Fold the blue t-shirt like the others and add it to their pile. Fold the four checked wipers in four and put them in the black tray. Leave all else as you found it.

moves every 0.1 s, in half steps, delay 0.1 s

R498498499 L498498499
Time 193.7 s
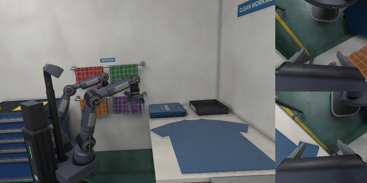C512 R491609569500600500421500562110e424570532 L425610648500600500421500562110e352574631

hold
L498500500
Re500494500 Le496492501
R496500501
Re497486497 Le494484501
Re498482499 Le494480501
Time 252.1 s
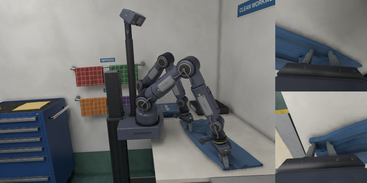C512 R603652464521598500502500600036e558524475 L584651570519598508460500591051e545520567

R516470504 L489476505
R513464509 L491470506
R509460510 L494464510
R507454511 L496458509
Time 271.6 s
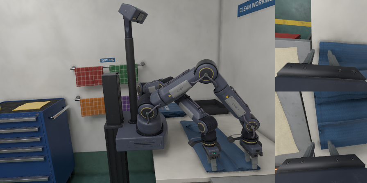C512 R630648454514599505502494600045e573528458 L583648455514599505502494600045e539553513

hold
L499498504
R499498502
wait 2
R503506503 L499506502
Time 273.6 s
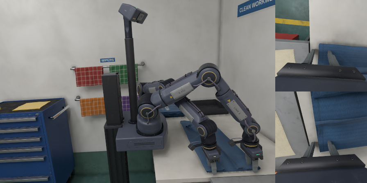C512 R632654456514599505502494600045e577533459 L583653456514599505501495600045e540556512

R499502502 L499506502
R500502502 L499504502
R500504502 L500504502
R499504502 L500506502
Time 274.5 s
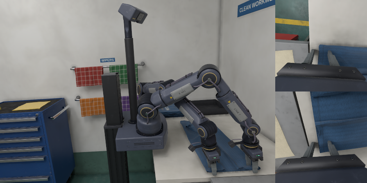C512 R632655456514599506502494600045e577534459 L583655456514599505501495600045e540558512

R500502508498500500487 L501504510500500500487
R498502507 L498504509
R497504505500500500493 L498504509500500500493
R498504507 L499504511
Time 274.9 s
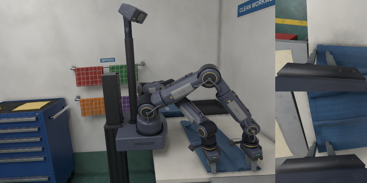C512 R633654457514599505502494600026e578534460 L583655457514599505501494600026e540556512

R498502507498500500494 L498504509498500500493
R498502509 L499504511
R498504509498500499494 L499506511500500500494
R498504509 L497504511
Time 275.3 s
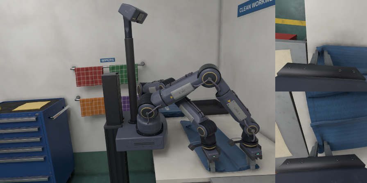C512 R633654459514599505502495600013e578533461 L584655459514599505502495600013e540555513

R498504507500500500495 L496504509500500500495
R496504509 L499506511
R496504509 L499506511500500500495
R497502511 L497504511
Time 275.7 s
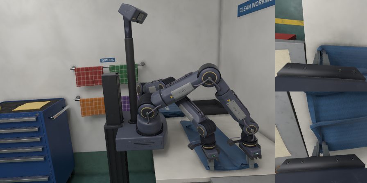C512 R633654460514599505502495600008e578533462 L584654460514599505502495600004e540553513

L496504509
R497504505 L498506507
hold
hold
hold
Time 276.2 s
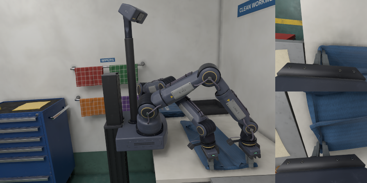C512 R633654460514599505502495600008e578533462 L584654461514599505502495600003e540553513

hold
R499480511 L497482513
R499458519 L497458521
R500444523 L498442523
R498442523 L498440523
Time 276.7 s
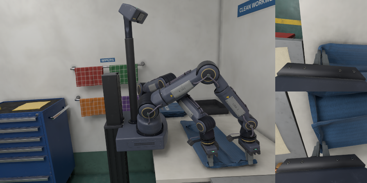C512 R633647463514599505502495600008e576528465 L584647464514599505502495600003e539545515

R498444525 L498446525
R499446527 L499448527
R499446529498502500500 L499446529
R500448531 L500448531
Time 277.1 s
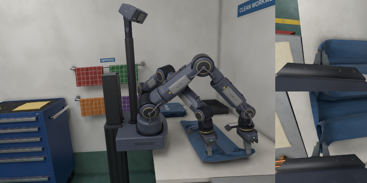C512 R633636469514599504502495600008e571520469 L584636469514599505502495600003e537534520

R501448535 L498448533498500500500
R499448535 L499450535
R499452535498500500500 L499450535
R499454537 L499452537
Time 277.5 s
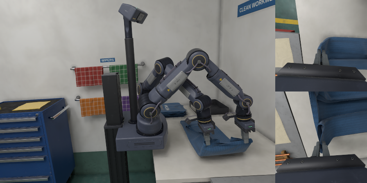C512 R633625476514599504502496600008e567514474 L584625476514599504502496600003e536524526

R500454539 L498454540
R499454537498500500500 L498458540498500500500
R498456540 L498456540
R498458542498500500500 L500458541498500500500
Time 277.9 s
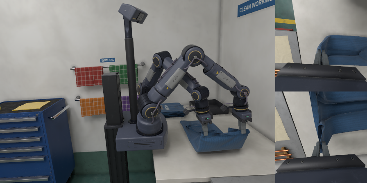C512 R633617483513599503502497600008e564511477 L584617483514599503502497600003e535517532

R499460544498500499500 L498460542
R499460546 L499460546498500500500
R497460546498500500500 L497460546
R498460548498500500500 L498460548498500500500
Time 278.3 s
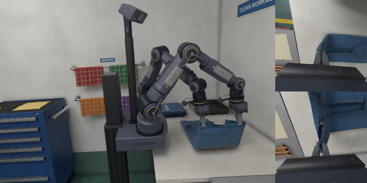C512 R633607493514599501502499600008e560507483 L584607494514599501502499600003e533507543

R498462548498500500500 L496464549
R497466546 L495466547
R498478532 L497478530
L499492511500500498500
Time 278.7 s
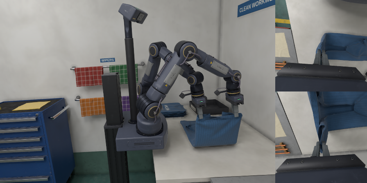C512 R633601502514599500503499600008e558505487 L583601502513599500502499600003e531501551

hold
hold
hold
hold
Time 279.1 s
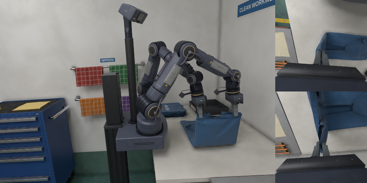C512 R633601502513599500502499600008e558505487 L584601502514599500502499600003e531501552

hold
hold
R498498500498500499500
hold
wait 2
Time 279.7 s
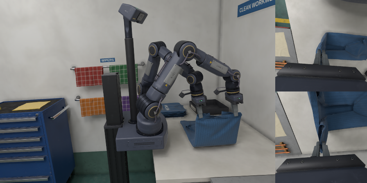C512 R633601502514599499502500600008e558505487 L583601502514599500502499600003e531501552

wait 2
B500504500
B498514500
L497498505498500500500 B497527499
B496540499
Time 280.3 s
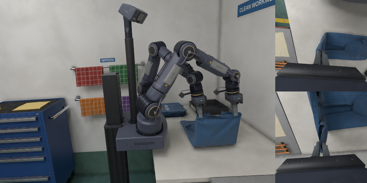C512 R633601505514599500503500600008e557505493 L583601505514599501502499600003e530501558

B495549499
B494558499
B493561499
R498498500 B493563499
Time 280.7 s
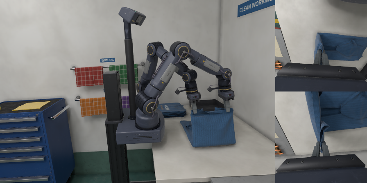C512 R630601527514599499503500600008e555505517 L581601528514599500502500600003e528501581

B493560499
B494555499
B495545499
L499500496 B497535499
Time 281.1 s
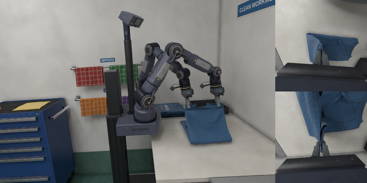C512 R628601552514599499503500600008e552505540 L578601553514599500503500600003e526501605

B498521500
hold
hold
hold
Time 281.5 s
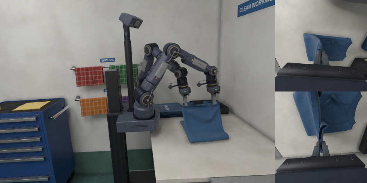C512 R627601560514599499503501600008e552505545 L578601560514599499503500600003e526501610

hold
hold
hold
R498498500
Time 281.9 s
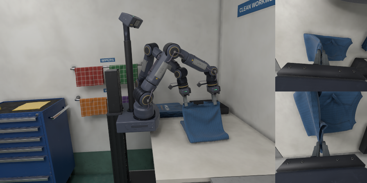C512 R627601559514599499503500600008e552505545 L578601560514599500503500600003e525501610

hold
hold
hold
R502502522494500500500 L503504520494500500500
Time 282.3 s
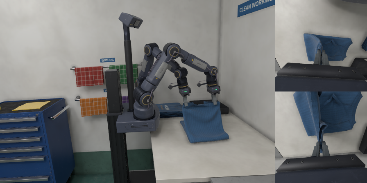C512 R627601559514599499503500600008e552505545 L578601560514599500503500600003e525501610

R507508542489500499500 L508508539489500499500
R509512551487498497500 L511510549485500498500
R508512547487498497500 L508512546485500498500
R508514546485498498500 L507514544487498499500
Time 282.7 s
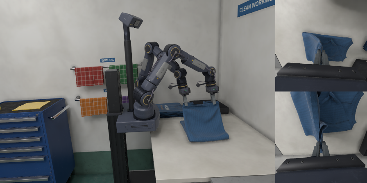C512 R629603567515599492503507600008e554506552 L580603567515599492503508600003e527499616

R508516546485500498500 L507516542487498499500
R507518544487500499500 L506518540487500497500
R505518544487498499500 L506518540487500497500
R504520540487498497500 L506520540485500498500
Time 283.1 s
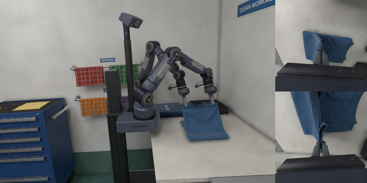C512 R631607576516597482502518598008e557510563 L581607576516597483502517598003e530496624

R504520538487500497500 L504522538485500500500
R503524536487500499500 L503522536487498499500
R503526536489498499500 L503524534489498499500
R501530535489498497500 L503528534489500499500
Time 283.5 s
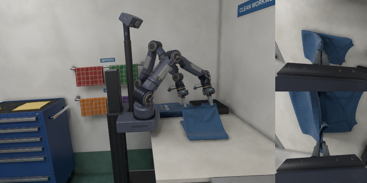C512 R632613586517595472502528596008e559518576 L583613585517595473501528596003e536496635

R500530533489500497500 L500532533489500499500
R502534532489500499500 L500536533489500499500
R502536531489498499500 L502538531489500499500
R502536531489498499500 L502538531487498499500
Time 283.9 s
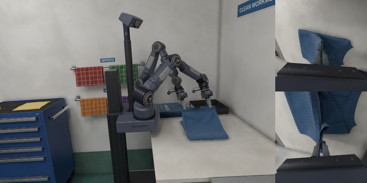C512 R633619592518592466502535594008e561523583 L584619591518592466502534594003e543499641

R500538531489500499500 L500538531487498499500
R501540529489500499500 L499538529489500497500
R501540527489498497500 L499540527489500497500
R498536525491498496500 L500538525489500499500
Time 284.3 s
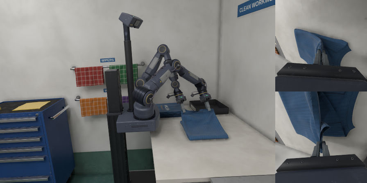C512 R633628598519589458502542591008e562533592 L584628598520589459502542591003e554505653

R498538525491500498500 L498538525490500501500
R500538525489500499500 L500538525487498499500
R500540523489500499500 L500540525487498499500
R498540523489498499500 L498540523489500499500
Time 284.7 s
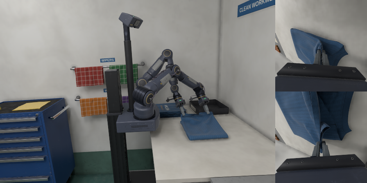C512 R634638605521584451502550587008e563547600 L584638604521584451501550586003e566520670

R497540521489498499500 L497540521489500499500
R499540519489500499500 L499540519489498499500
R499540519490500501500 L499538519489498499500
R499524511 L499524511
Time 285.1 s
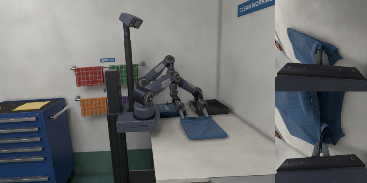C512 R634647610521580444502557582008e564561605 L584647609522580444501557582003e570534684

hold
hold
hold
hold
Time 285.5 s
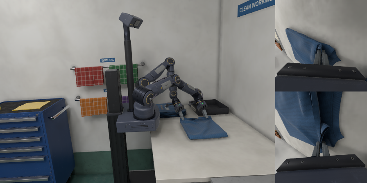C512 R634648610521580444501557582008e564563605 L584648609522580444501557582003e571536685

hold
R497500497 L497500497
hold
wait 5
R499494494500500498503 L499496494500500500510
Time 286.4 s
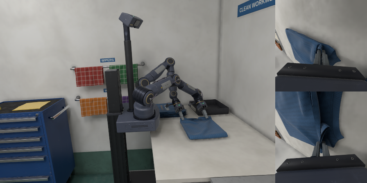C512 R633648610521580444501557582008e564562605 L584648609522580444501557582003e571536685

R498492490500500498515 L499494490500500500519
R497492488500500500500 L497492488
R497492488500500500526 L498492490500500500530
R499492488 L498492490
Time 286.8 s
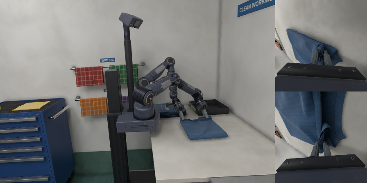C512 R633647608522580444502558582028e564560604 L584647607522580444501557582031e571534683

R499492490500500500517 L499492488500500500514
R497492488 L499492488
R497492488 L498494490
L499496494
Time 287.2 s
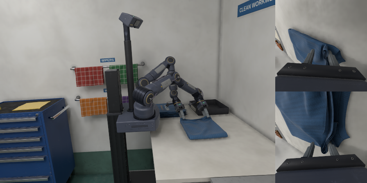C512 R633645606522580444501558582045e564558604 L584645606521580444501557582045e571533681

R498494499 L498494499
R495482505 L496480507
R493466512 L491464515
R490458517 L490456517
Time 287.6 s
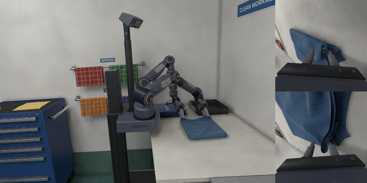C512 R633643607522580443502558582045e563556604 L584643607521580444501557582045e570531682

R492456517 L490456517
R491458515 L492458517
R491462515 L492460517
R494476510 L494474510
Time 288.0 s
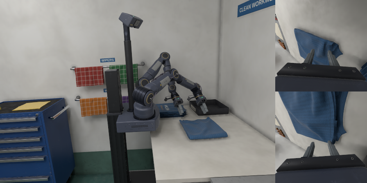C512 R631633611522580443501558582045e560551605 L582632611522580444501557582045e558521687

hold
hold
hold
hold
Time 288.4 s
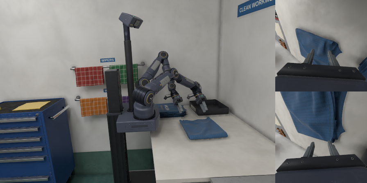C512 R631632612522580443501558582045e560551605 L582631612521580444501557582045e557520688

hold
R497498457511500501500 L496496509504500499500
R495500417519502503500 L495492520506500499500
R493498401524504504500 L493490520508500498500
R493500409524502504500 L495494520510500498500
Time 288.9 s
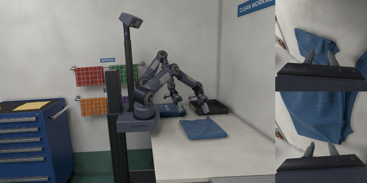C512 R631633598519586453501548588045e562538596 L581630615522582447502554584045e554517687

R494500413526502504500 L497494521510500498500
R493500417524502504500 L499494521510500499500
R494498421524502504500 L499496519510500499500
R494498427524502504500 L498496517510500499500
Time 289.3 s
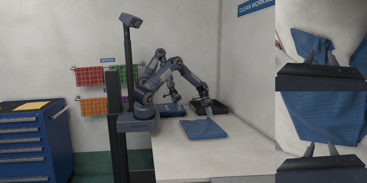C512 R630633582516593466501534594045e564528584 L581629619523585452502549587045e551513685

R492500428522502505500 L500498516510500499500
R486500431519502503500 L506498515512500497500
R466498432519502503500 L520498515514498497500
R443498430517502502500 L537498517515498496500
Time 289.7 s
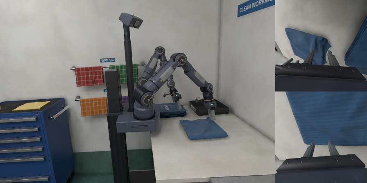C512 R627633566513598483502517599045e566519562 L583629623524588460502541591045e549508678

R424498437515500502500 L553498515515498496500
R415500450515500502500 L563498513515498496500
R416500470513500503500 L566498508515500496500
R417500490511500501500 L567500503515500496500
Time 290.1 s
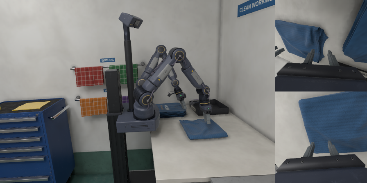C512 R612633555512599493502507600045e561512550 L594629626527591469502531595045e551506670

R415500516508500498500 L573502496514498497500
R416502534503500495500 L578504490514498497500
R418504552501500496500 L581508485514500497500
R423506563503500495500 L580510481514500497500
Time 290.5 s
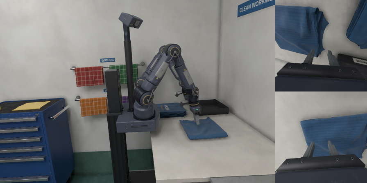C512 R592634561514599498502502600045e552505552 L613630625529594480502520598045e559509655

R435508570503500495500 L573510479515500496500
R456508569503500495503 L559510481514498497503
R473510573500500494500 L545512482510498498500
R488510573497500495505 L535514485506500499505
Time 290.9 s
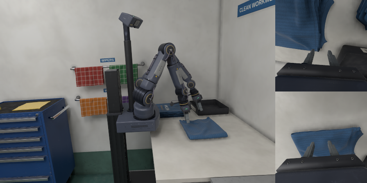C512 R583635574518598500502500600045e547504564 L626633621530595489502511599045e564513644

R495510576495500495500 L529516486
R498512579496500493500 L525516485501500498500
R499514583496500493500 L519518487
R498514587496500493505 L517520487502500500505
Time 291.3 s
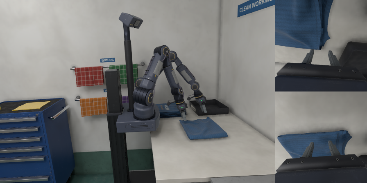C512 R582639593523597495502504600050e539509588 L632637617531595491502509600050e569519638

R499514593496498493500 L513522486
R502514588496498493500 L507520488504500499500
R500510558 L502512491
R499502519
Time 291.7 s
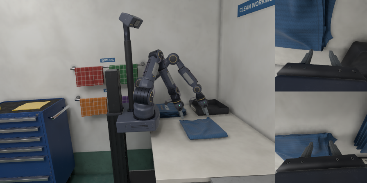C512 R582642610527596493502507600055e533515600 L635641615531595493502507600055e571523635

hold
hold
hold
hold
R499508502 L498510500
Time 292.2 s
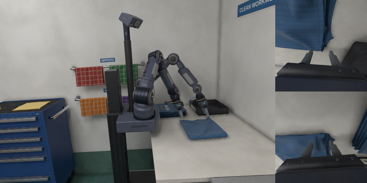C512 R582642611527596493502507600055e532516601 L635641615531595493502507600055e571523634

R499518504498500500503 L496520499498500500500
R500524506 L496522499
R500524508498500500505 L496522499
R500522508 L496522499
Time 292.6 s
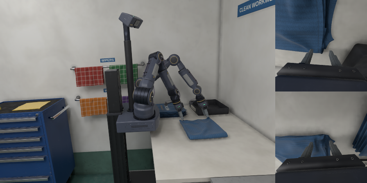C512 R582646612527596492502508600055e533520605 L634646615531595492502508600055e574526634

R500520506500500498507 L498522500
R500522506 L498522500498500500500
R500520506 L496520499
R501514504498500500500 L498512499
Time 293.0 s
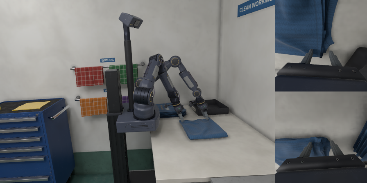C512 R582650614528596491502508600062e533523607 L634650616530595491502508600055e575529634

R500504500
hold
hold
hold
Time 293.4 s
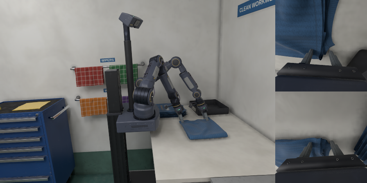C512 R583652614527596491502509600062e534525609 L634652615530595491502509600055e576530634

hold
R498500499 L498500499
R500502498 L500502498
R500504498 L500504498
R500504500 L500504500
R500504500 L500504500
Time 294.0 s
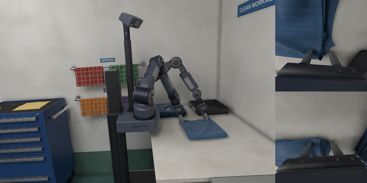C512 R583653614527596491502509600062e534526609 L634653615530595491502509600055e577531634

R500504498 L500504498
R500504498 L500504498
R500504498 L500504498
hold
